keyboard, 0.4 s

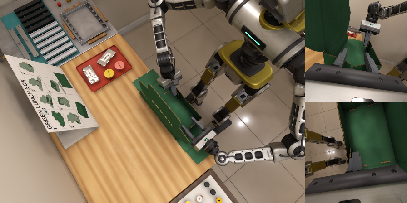R 112 983 426, 28 88 -38, -80 -1 -60, 0. L 173 960 259, -64 7 77, 77 0 64, 51. Base. Camera 1038, 0 93 36, 100 0 0

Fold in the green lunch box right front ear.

R> a23 r20 w1 k1 e3 l1
